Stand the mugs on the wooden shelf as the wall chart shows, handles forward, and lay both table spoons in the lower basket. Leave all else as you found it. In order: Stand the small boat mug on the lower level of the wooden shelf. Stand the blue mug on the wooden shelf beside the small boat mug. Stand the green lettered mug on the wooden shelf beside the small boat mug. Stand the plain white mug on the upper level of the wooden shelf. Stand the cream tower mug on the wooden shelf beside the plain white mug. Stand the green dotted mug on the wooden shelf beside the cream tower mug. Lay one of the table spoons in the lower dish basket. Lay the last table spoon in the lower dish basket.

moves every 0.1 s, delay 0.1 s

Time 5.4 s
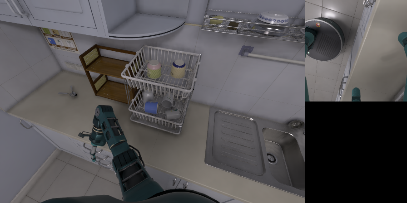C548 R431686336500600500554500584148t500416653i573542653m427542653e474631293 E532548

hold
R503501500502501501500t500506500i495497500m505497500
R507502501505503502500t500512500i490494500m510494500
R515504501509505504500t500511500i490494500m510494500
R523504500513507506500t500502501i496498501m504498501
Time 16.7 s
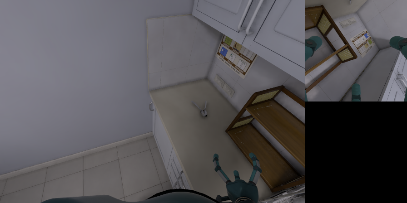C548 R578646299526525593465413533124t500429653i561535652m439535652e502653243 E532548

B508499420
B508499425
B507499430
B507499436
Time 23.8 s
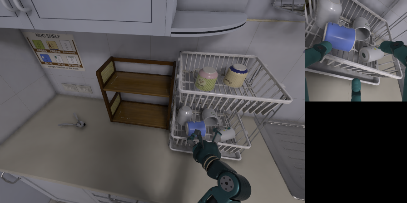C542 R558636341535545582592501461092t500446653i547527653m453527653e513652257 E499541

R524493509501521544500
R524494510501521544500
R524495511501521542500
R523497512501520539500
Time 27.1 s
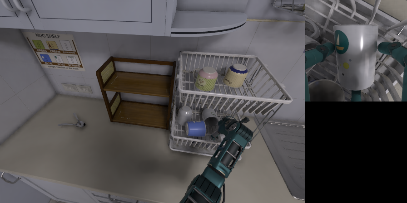C542 R592663365514595528480530407082t500451653i543525653m457525653e536632287 E499541

Rt500505500i496497500m504497500
Rt500500499i495497500m505497500
Rt500499500i500500499m505497500
Rm505497500
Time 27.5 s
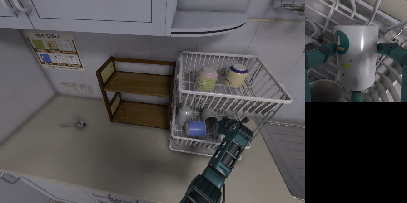C542 R592663365514595528480530407074t500454652i540523653m462522653e536632286 E499541

Rm505497499
Rt500512498i485491497m514492496
R500500500t500524494i470483491m527484489
Rt500532489i461477483m535480481
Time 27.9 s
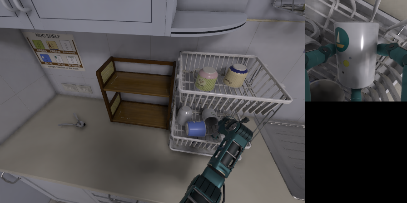C542 R592663365514595528480530407068t500455652i539522652m468519652e537632286 E499541

hold
R500496500
R500490500m532481483
R500484500
R500481500
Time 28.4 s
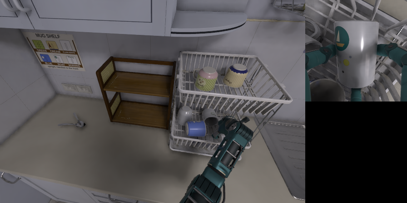C542 R592662365514595528480530407065t500457652i538522652m470518651e537631287 E499541

R500484500
R500490500
hold
hold
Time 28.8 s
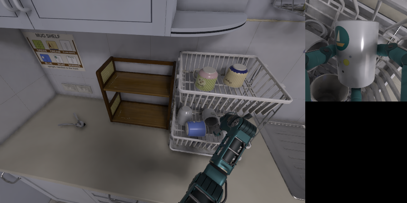C542 R592656365514595528480530407065t500457652i538522652m470518651e538630288 E499541

R496495498503500497500
R491490496507501494500
R484483492512501491500
R478476488516502487500
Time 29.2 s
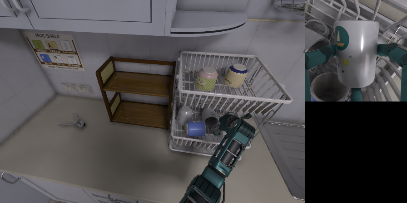C542 R591654364518593531481535408065t500457652i538522652m470518651e535633285 E499541

R470471483518501482500
R464468479517500477500
R463469478510498473500
R464472480502495470500
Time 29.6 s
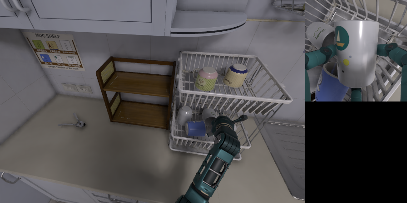C542 R580643359539577551491558419065t500457652i538522652m470518651e520646273 E499541

R464478484493492467500
R464483486486491465500i462477482
R464488487481490463500
R464491487478490463500
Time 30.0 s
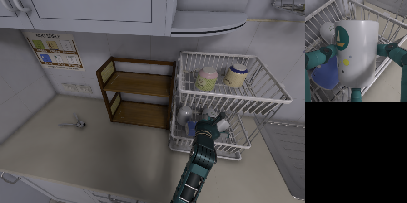C542 R568634352561559553520553418065t500457652i538522652m470518651e507652263 E499541

R465494487477489464500
R465496488476488464500
R466497488475488464500i463477482
R465498488474488464500i463477482
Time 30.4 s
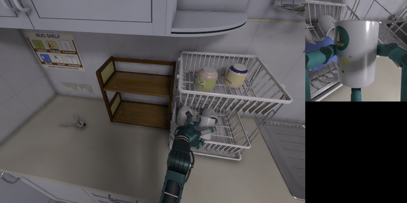C542 R552630346580534549552500414065t500457652i538522652m470518651e499654256 E499541

R466499488474488465500i463477482
R466500488474487465500i463477482m532482484
R465501489474486465500i463477482
R465501490474486466500i463477482m532482484
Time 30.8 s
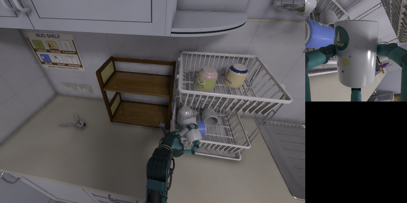C542 R538629342583511555551444435065t500457652i538522652m470518651e496655247 E499541

R465502492474486466500i463477482m532482484
R464503495474485467500i463477482m532482484
R463505498474484468500i463477482
R463507501474483469500i463477482
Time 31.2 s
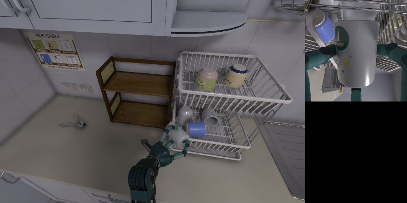C542 R523630339571496570524407471064t500457652i538522652m470517651e496655241 E499541

R464509505474482469500i463476482m531482484
R465511507474481470500i463476482
R465513509474481471500i463476482
R465515510474481471500i463476482
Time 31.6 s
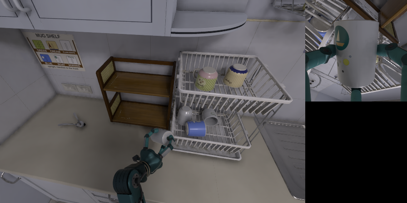C542 R507634341549499587483402509064t500457652i538522652m470517651e496655242 E499541

R465516511474480472500i463476482
R466517511474480472500i463476482
R466517512474480473500i463476482
R466517512474480473500i463476482
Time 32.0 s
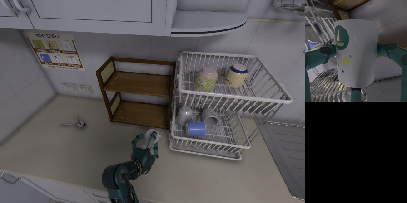C542 R492641345527518595441425531064t500457652i538522652m470517651e493655249 E499541

R466517512474479474500i463476482
R466517512474478474500i463476481
R466517512474478474500i463476481
R466517511474479475500i463476481
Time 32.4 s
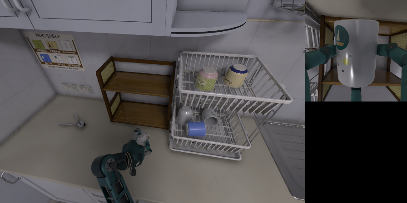C542 R478649350512546588411465530064t500457652i538522652m470517651e486653259 E499541

R467516511474480476500i463476482
R467515510473480477500i463476482m531483485
R467515510472480477500i463475482m531483485
R468515509472480478500i463475481
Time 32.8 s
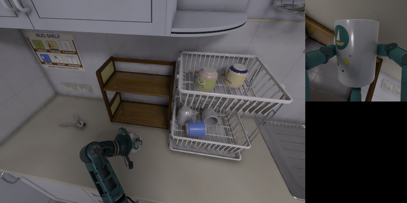C542 R466655354509569572401502511064t500457652i538522652m470517651e476649270 E499541

R469515508473481479500i463475481
R471514507474481481500i463475481m530483484
R474513506476483483500i463475481
R478512505479484485500i464475481
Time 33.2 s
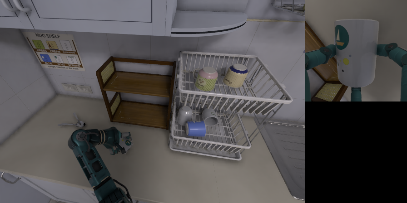C542 R452663357519590540409532473064t500457652i538522652m470517651e464640281 E499541

R482510504483486487500i464475481
R485510503486488490500i464475482m530483485
R490513502490492493500i464475482
R494516501494495496500i464475481
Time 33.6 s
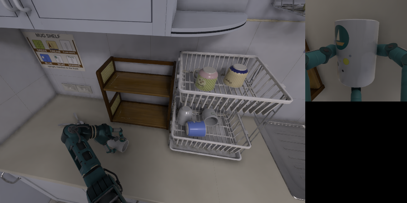C542 R444668358531593520424537447064t500457652i538522652m470517651e456632288 E499541

R498516500497498498500i464475481m530483485
R499514500i464475481m530483485
R500508500i464475481m530483485
Ri464475481m530483485
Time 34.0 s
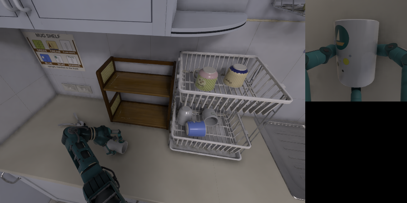C542 R443675358535593515428537441064t500457652i538522652m470517651e455629290 E499541

Ri464474481m529484485
Ri464474481m529484486
Rt500523494i471480488m522488491
Rt500508499i490493498m508496498
Rt500499500i501500500m499500500
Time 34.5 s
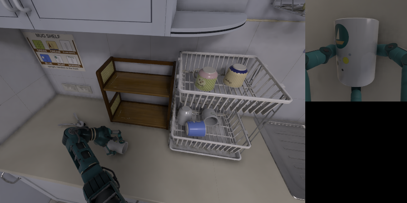C542 R443675358534593516428537441063t500457652i538522652m471517651e454630290 E499541

Rt500499500
Rt500499500i501501500m498501500
R500501500t500499500i501501500m498501500
Rt500496499i505503500m493504500
